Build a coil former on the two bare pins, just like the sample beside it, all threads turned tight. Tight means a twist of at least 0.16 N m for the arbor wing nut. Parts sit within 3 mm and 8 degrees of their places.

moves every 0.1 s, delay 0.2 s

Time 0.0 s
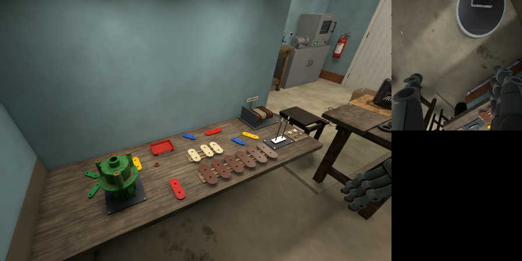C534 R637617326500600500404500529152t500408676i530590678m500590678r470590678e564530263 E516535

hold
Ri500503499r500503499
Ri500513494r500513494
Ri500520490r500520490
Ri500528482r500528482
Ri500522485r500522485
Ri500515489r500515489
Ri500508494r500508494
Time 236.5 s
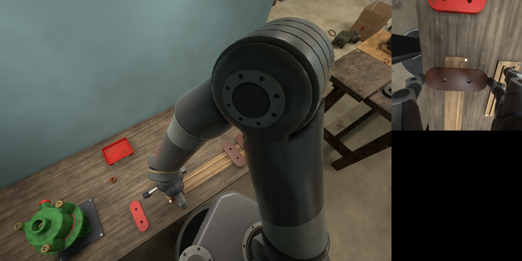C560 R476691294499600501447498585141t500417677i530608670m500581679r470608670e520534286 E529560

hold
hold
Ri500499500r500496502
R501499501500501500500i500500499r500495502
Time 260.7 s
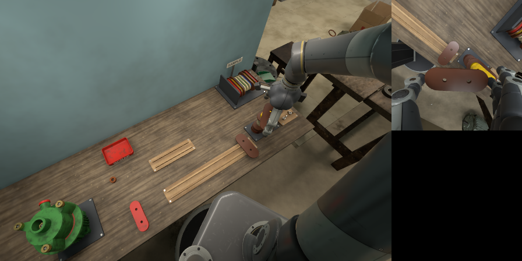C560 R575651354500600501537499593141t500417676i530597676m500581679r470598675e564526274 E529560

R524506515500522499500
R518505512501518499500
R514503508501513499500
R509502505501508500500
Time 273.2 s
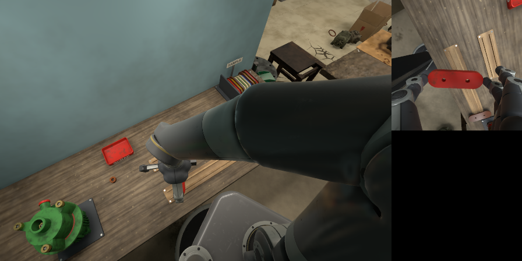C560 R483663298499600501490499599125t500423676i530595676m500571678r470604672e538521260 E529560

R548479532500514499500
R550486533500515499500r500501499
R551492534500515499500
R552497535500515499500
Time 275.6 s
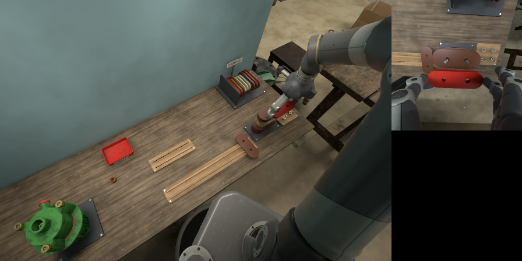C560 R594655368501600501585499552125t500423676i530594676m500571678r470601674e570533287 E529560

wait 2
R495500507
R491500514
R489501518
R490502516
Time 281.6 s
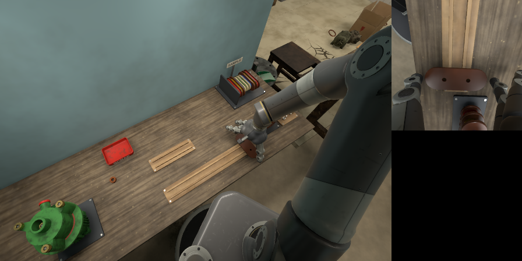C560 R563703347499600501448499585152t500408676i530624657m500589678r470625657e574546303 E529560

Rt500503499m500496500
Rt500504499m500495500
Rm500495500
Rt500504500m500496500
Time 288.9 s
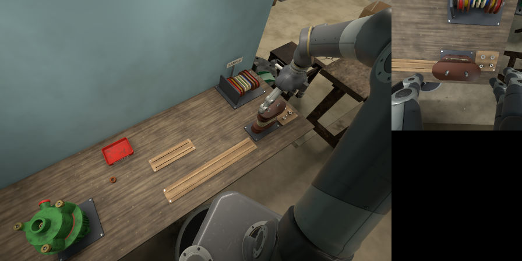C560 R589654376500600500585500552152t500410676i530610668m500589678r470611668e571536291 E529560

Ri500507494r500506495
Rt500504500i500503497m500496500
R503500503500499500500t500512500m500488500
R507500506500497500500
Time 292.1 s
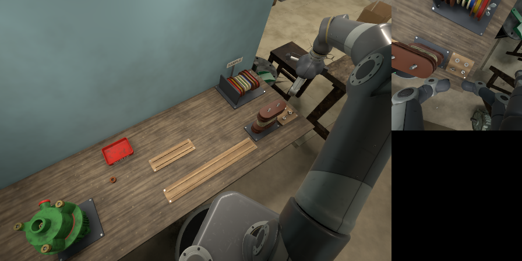C560 R615659397499600500560501580022t500475657i530624657m500520659r470624657e586558309 E529560

R507524506500497500500r500503497
R507527506500497500500r500503497
R507528506501497500500r500503497
R506528505501497500500r500507494
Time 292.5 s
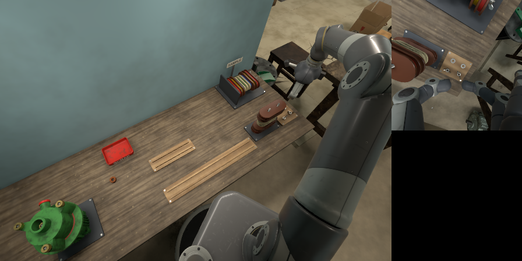C560 R619671401500600499555501584021t500476658i530624657m500521660r470619662e589566313 E529560

R506528505500497500500
R506529506
R506529505501498500500r500504496
R506527504501497500500
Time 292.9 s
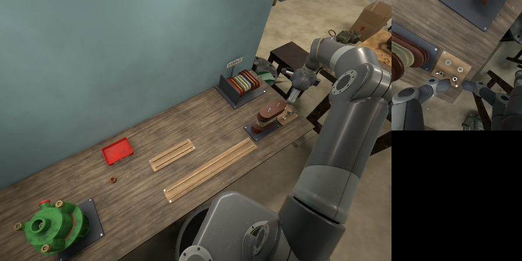C560 R622683403499600499551501586022t500476658i530625657m500521660r470622660e592576317 E529560

R505520504r500502498
R502515503500499499500r500504496
R501507501
hold
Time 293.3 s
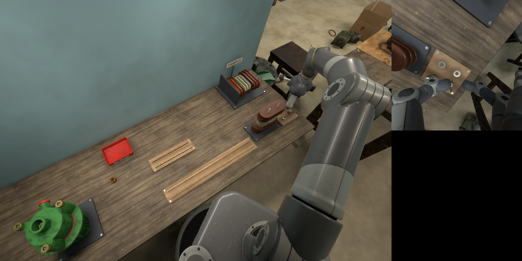C560 R625694405499600500549501587022t500476658i530625657m500521660r470621660e593585320 E529560

hold
R500500500
hold
hold
hold
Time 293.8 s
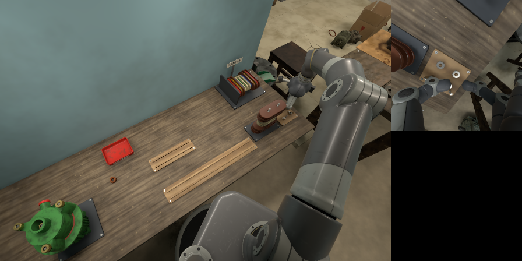C560 R625695405500600500548500588022t500476658i530625657m500521660r470622660e593586321 E529560

R501509500499500498500
R502518499498500495500e497511506
R501523499497500495500
R501521499498500496500
R501518499
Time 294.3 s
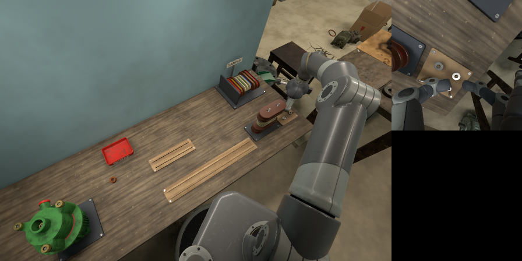C560 R625699405503600498548500588022t500476658i530625657m500521660r470622660e593589322 E529560

R500512500500500499500
R500506500
R500502500
Rm500501501
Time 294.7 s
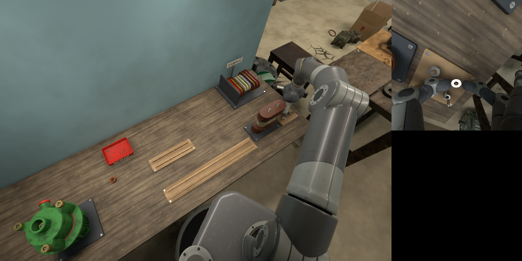C560 R626707405507600496548500588022t500476658i530625657m500521660r470622660e591594324 E529560

hold
Rt500504501m500497501r500503497
Rm500496501
Rt500505500
Rt500499500m500495500
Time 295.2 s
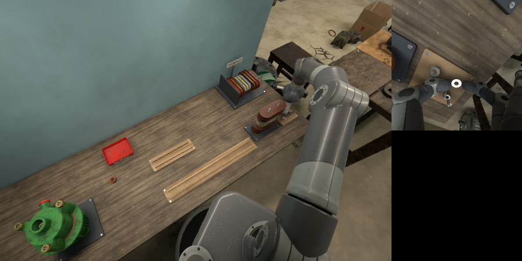C560 R626707405507600496548500588021t500476657i530625657m500521660r470621660e591594324 E529560

Rt500500499i500499501m500498499r500503497
Rt500502499i500493506m500496498r500499500
R500500499r500496503
R500492499t500503499i500493506r500495504
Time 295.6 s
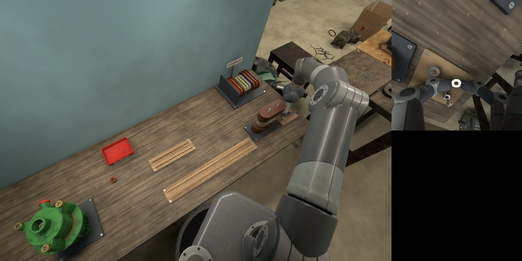C560 R626707405507600496548500588017t500478657i530624657m500518660r470620661e591594324 E529560

R500480499i500492506m500496499r500497502
R496465497500499500500i500492506m500496499r500499501
R492454494500498500500t500502499i500492506
R489446491500498501500t500503499i500492505r500501499
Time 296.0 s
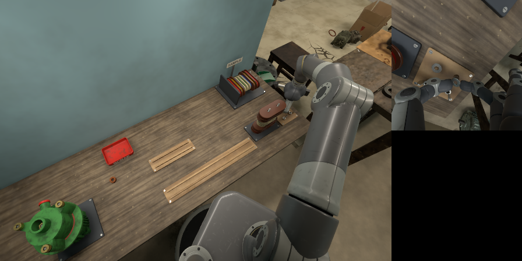C560 R625702404507600496548500588013t500479657i530615665m500516659r470611668e591591323 E529560

R487443489500498501500i500495503
R486442489500497501500t500504499m500497500
R483443487499497501500i500496502m500498500
R477448482499496502500t500502501i500518486m500499502r500517486
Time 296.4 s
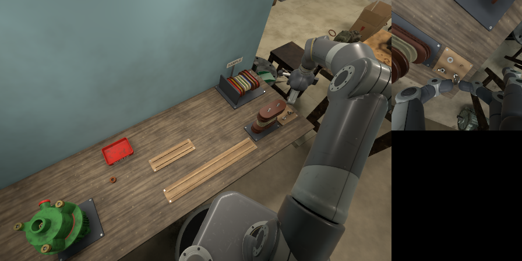C560 R620678401507600498545499589009t500481657i530606671m500513658r470608670e588572317 E529560

R476462482500496502500t500504501i500519486m500497502
R487483490t500504501
Rt500504500m500495500
Rt500504500m500496500
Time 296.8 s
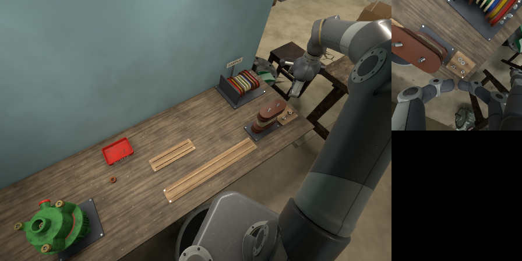C560 R612659395506600499540499591005t500483657i530618663m500512660r470614666e583554307 E529560

R500500500t500504500
Rt500504500
R501500501500499500500r500505496
R502501504499494501500t500498500m500503499
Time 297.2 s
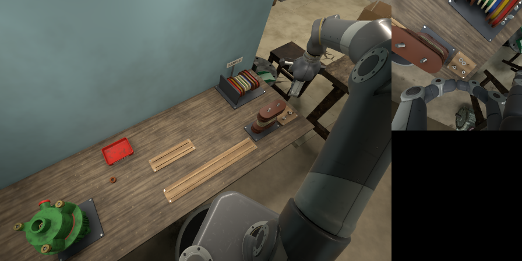C560 R611658394505600498540500592000t500487658i530625657m500508661r470619662e583554307 E529560

R503503506499489503500t500491501m500510499r500505496
R505509509498484504500t500487500m500513499r500504496
R507521510498482504500
R505540507498487503500t500493499
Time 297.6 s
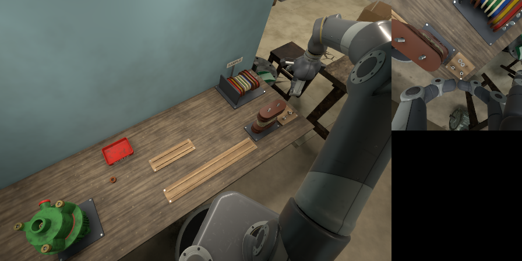C560 R612659395503600498532501595001t500487658i530625657m500511660r470622659e584556308 E529560

R502552503499494501500r500501499
R500552502500498500500
R499545501501499500500
R500537500501499500500
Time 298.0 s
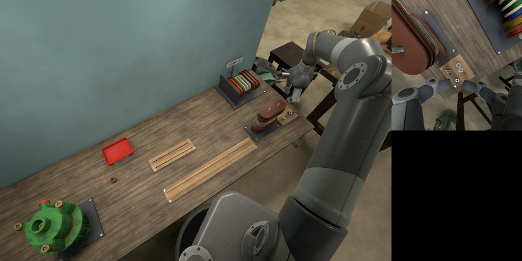C560 R614678398500600494512506599022t500476658i530625657m500522660r470625657e589568314 E529560

R500529500
R500520500
R500512500
R501505499
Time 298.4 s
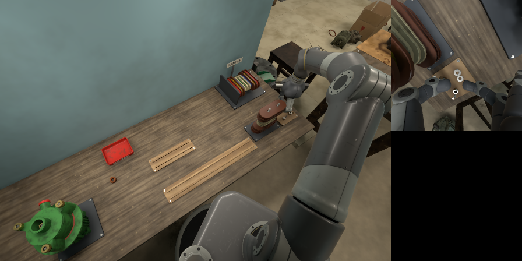C560 R614693399499600495511505599023t500476658i530625657m500522660r470625657e591577318 E529560

hold
hold
hold
hold
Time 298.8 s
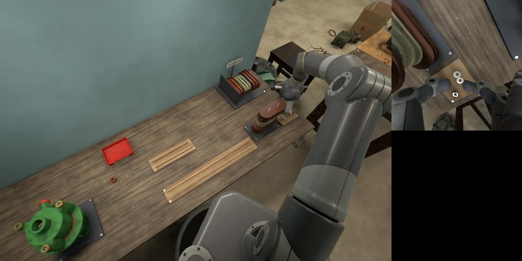C560 R614695399500600495511505599023t500476658i530625657m500522660r470625657e591578319 E529560

R500508500
R501516501
R501519501
R501517500500499500500
R500515499
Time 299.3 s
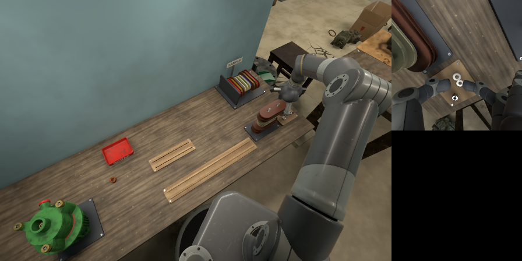C560 R614700399499600495511505599023t500476658i530625657m500522660r470625657e592581320 E529560

R500511500
R500506500
hold
hold
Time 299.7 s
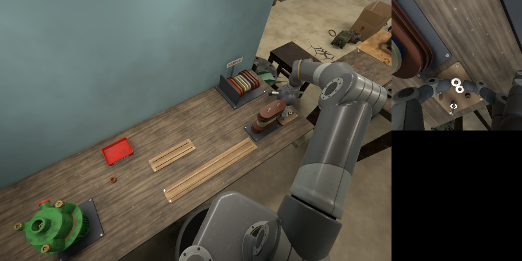C560 R614706399499600495510505599023t500476658i530625657m500522660r470625657e592585321 E529560

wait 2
Rt500506500m500495500
hold
Rm500495500
Rt500504500m500495500
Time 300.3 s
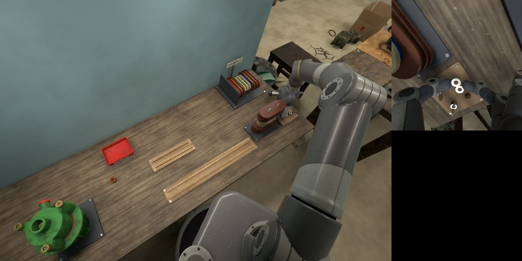C560 R614706399499600495510505599019t500478658i530625657m500520660r470625657e592585321 E529560

Rt500499500m500498499r500499501
Rt500500499i500497503m500496498r500495505
R500496500i500493506m500496497r500493506
R500486500t500503499i500491508m500495498r500493506
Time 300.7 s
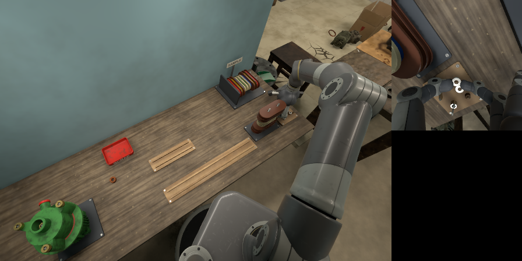C560 R614706399500600495510505599013t500481658i530625657m500517660r470624657e592585321 E529560

R500473495500501500500t500503499i500492507r500492506
R500463486i500492506m500497499r500492506
R501455478501501500500m500496499r500492506e503457476
R501450472501502500500r500492505
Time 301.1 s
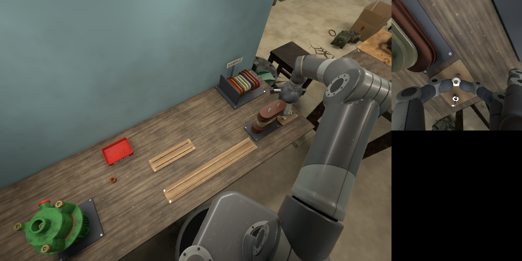C560 R614697397500600495511505599011t500481658i530616664m500515659r470616664e592580319 E529560

R500448470r500493504
R500448469499502501500
R499449468499502501500t500503498r500495503
R497450467500502500500r500494503
